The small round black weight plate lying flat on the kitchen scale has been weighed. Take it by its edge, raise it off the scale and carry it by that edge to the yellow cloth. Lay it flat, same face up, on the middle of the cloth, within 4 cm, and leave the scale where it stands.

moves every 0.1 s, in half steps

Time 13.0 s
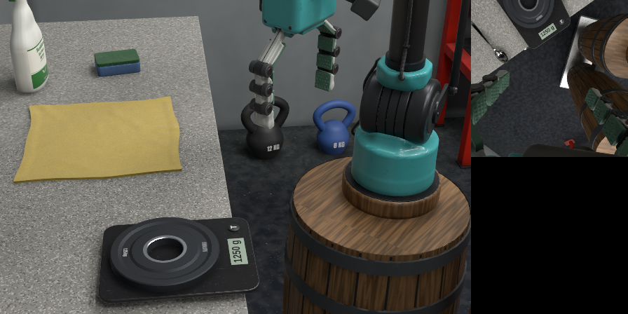C531 R518604449500600500563500578116

R502498501500500500465
R497502503500498500500
R489508506500494500500
R474520511500488500500
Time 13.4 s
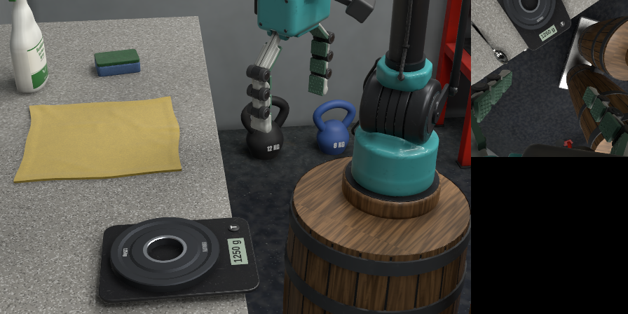C531 R516606450500600500560500580106

R459532515500482500500
R443542522500476500500
R431552525500470500500
R424560527499466502500
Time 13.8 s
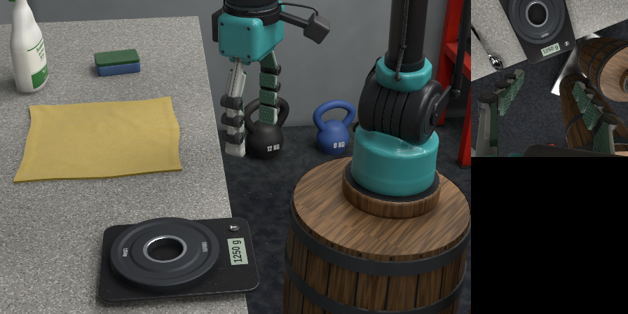C531 R502617454501600500543500590081

R421562528501464503500
R423564528501464503500
R426566527500466500500
R431566525500466500500
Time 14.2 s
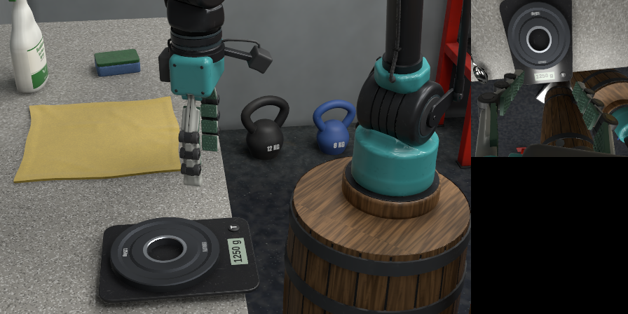C531 R486631461501600499518500598081

R434564522501468503500
R446558521501472503500
R459550515501478503500
R474538511501484503500
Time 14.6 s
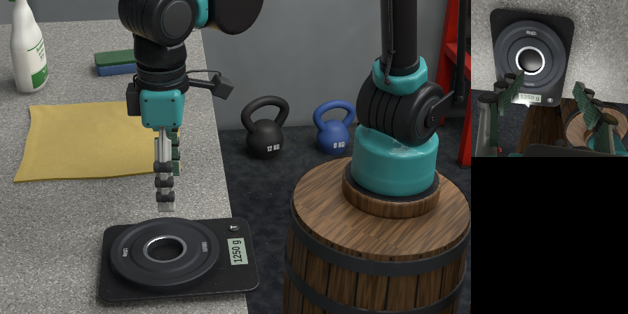C531 R475643464500600500500500600081

R484524506500490500500
R494510504500494500500
R499502502
hold
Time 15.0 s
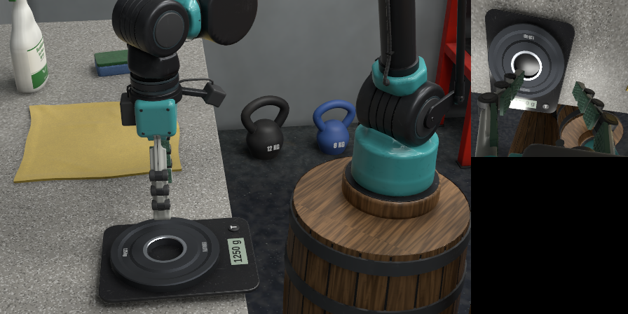C531 R473647465500600500494500600081

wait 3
R504496502
R506494502
hold
hold
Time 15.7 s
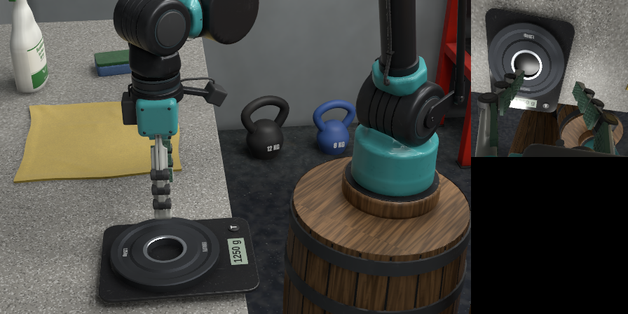C531 R473646465500600500495500600081

hold
R501504503
R503514503
R502528505
R502538505
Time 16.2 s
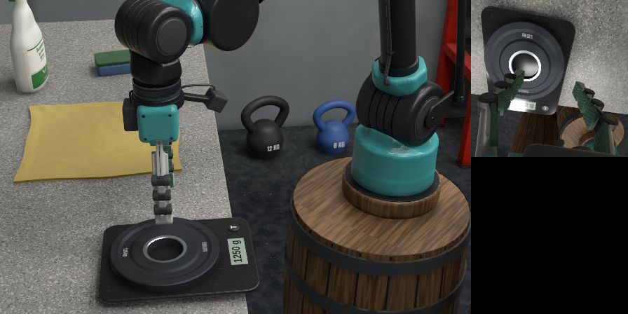C531 R473650466500600500495500600081

R500540504
R501538503
R501532503
R504524502
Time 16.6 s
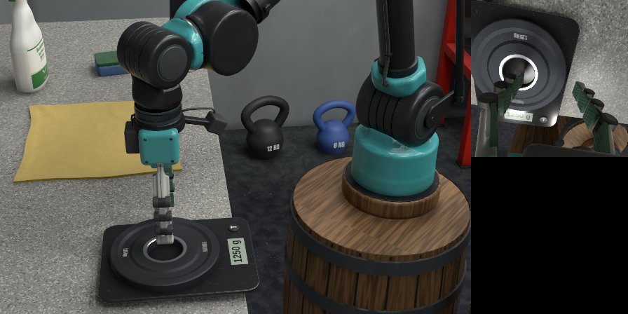C531 R473659466500600500495500600081

R504514502
R502508501
hold
hold
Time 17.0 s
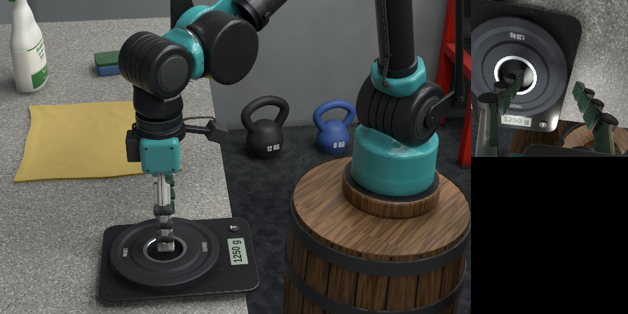C531 R473662466500600500495500600081

hold
R502500501500500500460
R500504500500500500460
R500502500500500500460
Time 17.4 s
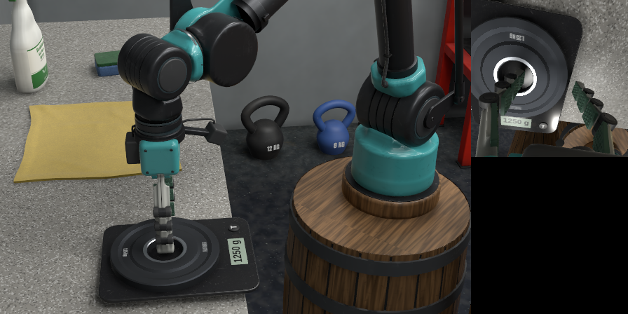C531 R473662466500600500495500600080

R502498501500500500460
R504496502499500502460
R503498503499500502460
R501500503500500500490
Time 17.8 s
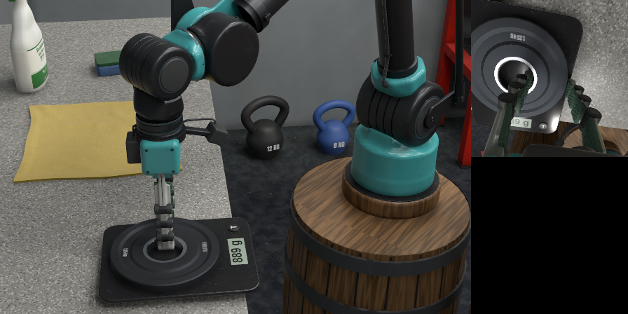C531 R473662466500600500494500600054

R501498503500500500490
R502498501500500500490
hold
hold
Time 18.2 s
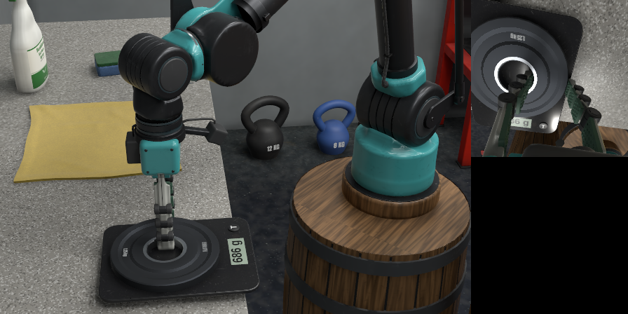C531 R473662466500600500494500600054

hold
hold
R502492501506500500500
R503482499513500501500
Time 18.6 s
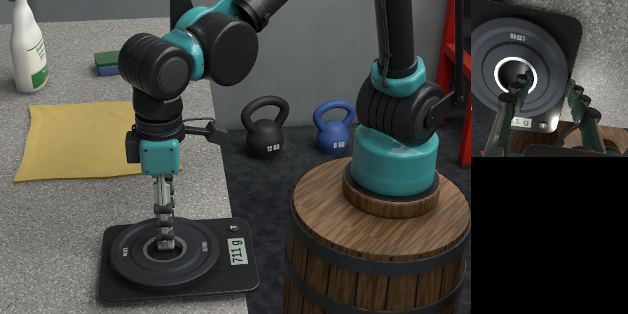C531 R473662466500600502494498600054

R502464496525500502500
R502446496532500502500
R499428502532500502500
R494416515527500503500
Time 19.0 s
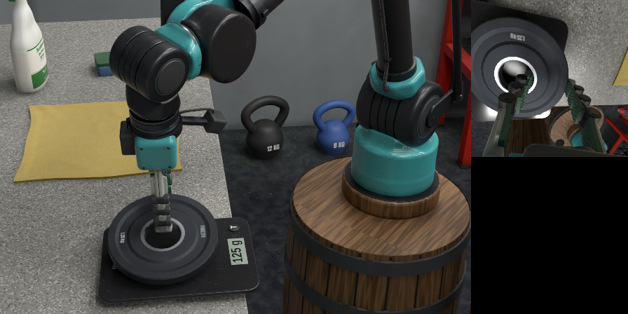C531 R473653465499597523495477597054

R481416540519500501500
R471434564513500501500
R464460587
R461480599
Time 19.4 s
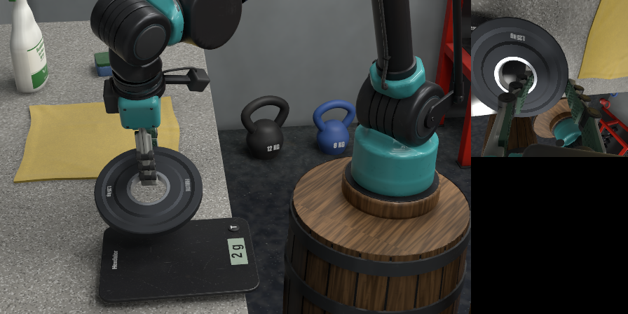C531 R467641478499594535495465594053

R459488604
R459490604
R459490604
R459490604
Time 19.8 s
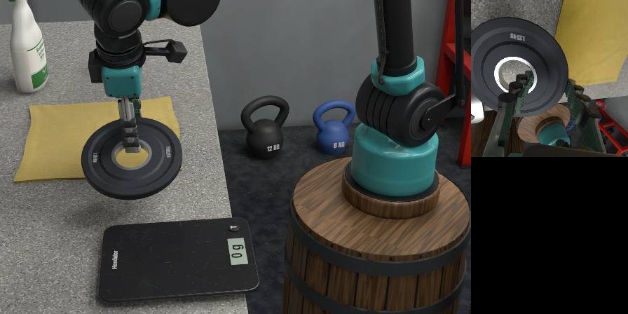C531 R457640504499594535495465594053

R457492603
R459492604499500502500
R459490604
R459490604
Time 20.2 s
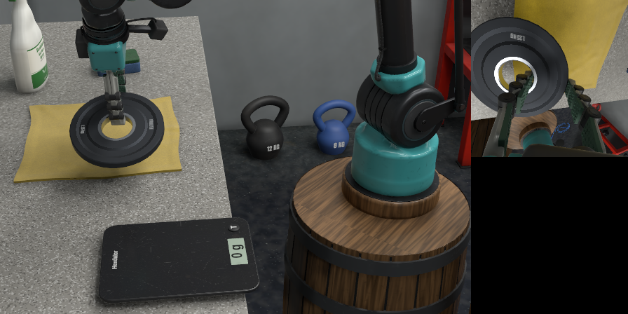C531 R448640527499594535495465593053

R457492603
R458496600
R461504592
R468516582
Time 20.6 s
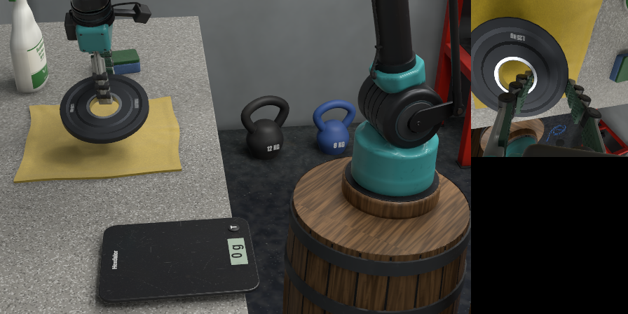C531 R439643548499593535495464593053

R476532563493500501500
R483544547487500499500
R491550531481500499500
R496552520477500499500
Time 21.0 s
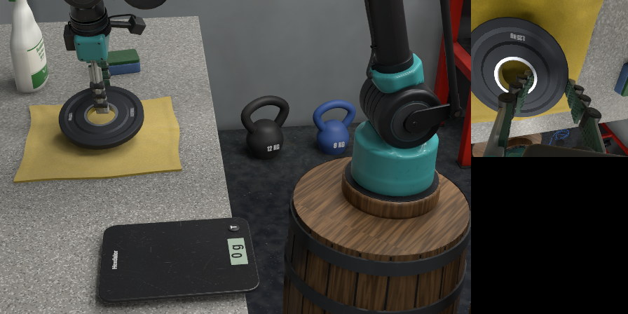C531 R436655558499596527495473596053

R499546513472500499500
R501536509470500498500
R503524508472500499500
R501518507477500499500
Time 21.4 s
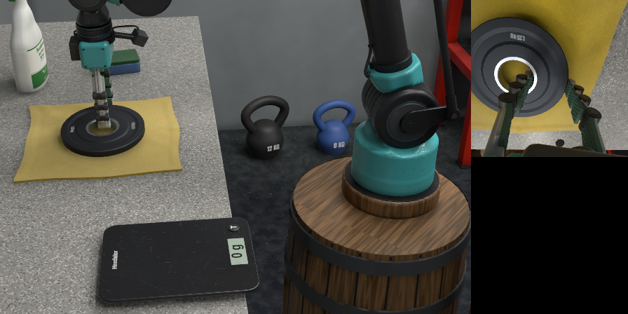C531 R436664559500600507494493600053

R502512505483500499500
R503508503489500500500
R502502501
R502500501500500500500
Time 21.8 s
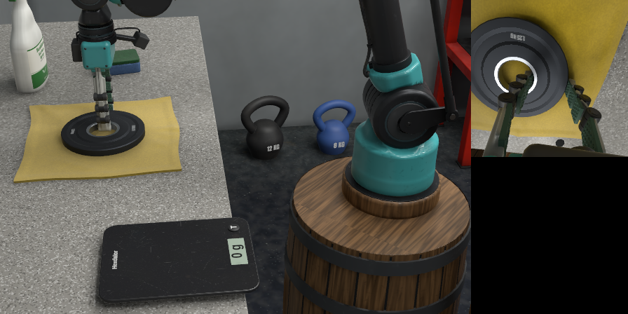C531 R435666560500600500494500600054

hold
hold
R503502499500500500528
R502500501
hold
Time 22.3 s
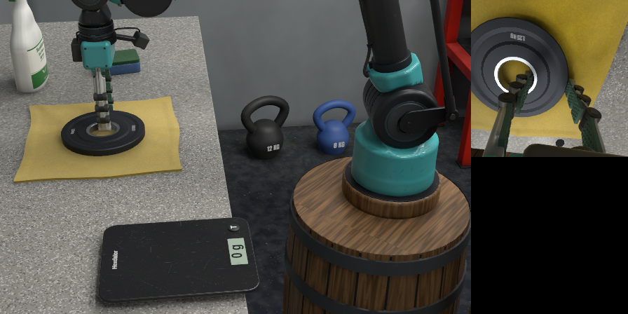C531 R436666560500600500494500600054

hold
R503498499
R503496499
R502490501
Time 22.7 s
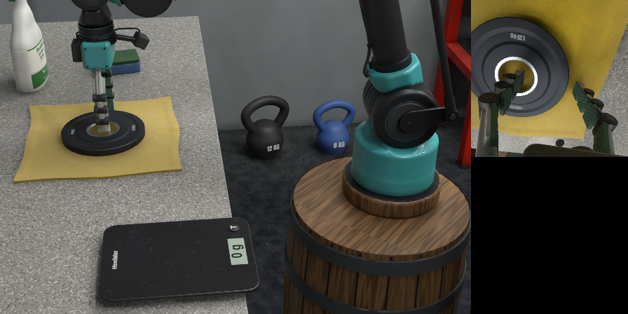C531 R436665560500600500494500600082

R502482501
R502468501
R502454501
R502440501
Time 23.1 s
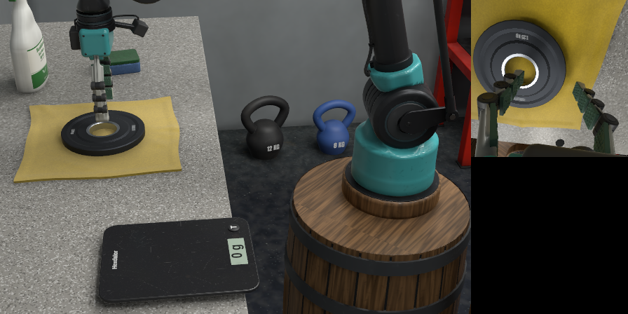C531 R435658560500600500494500600082

R503428499
R503428499
R502436501
R502452501
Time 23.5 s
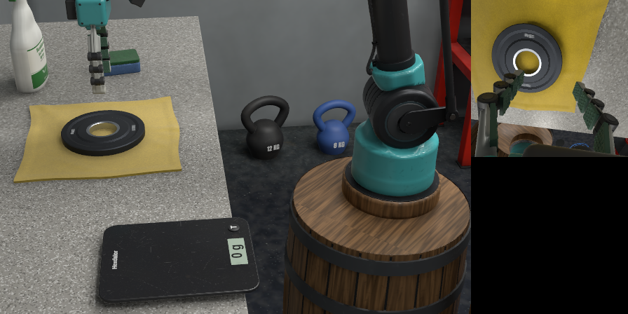C531 R436644560500600500494500600082

R502468501
R503484499
hold
hold
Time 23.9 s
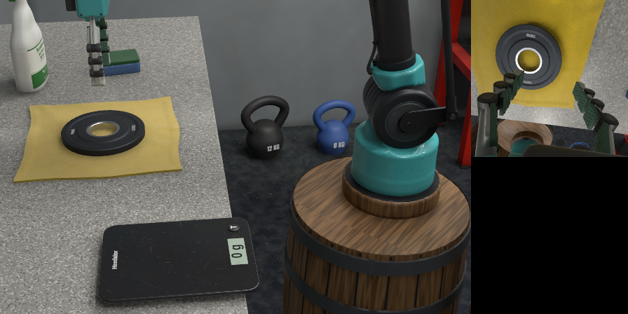C531 R436641560500600500494500600082

R502498501
hold
hold
hold
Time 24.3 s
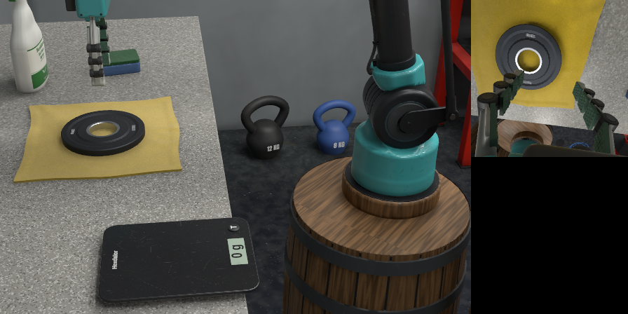C531 R436641560500600500494500600082

hold
hold
hold
hold
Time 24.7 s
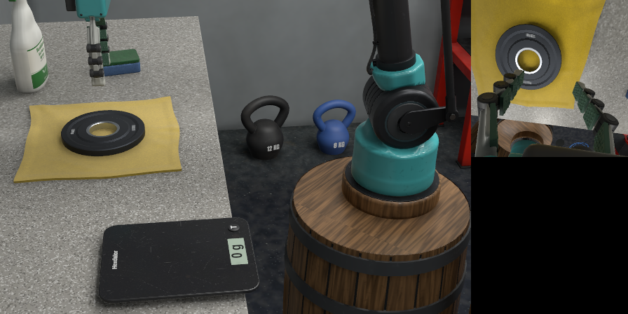C531 R436641560500600500494500600082

done
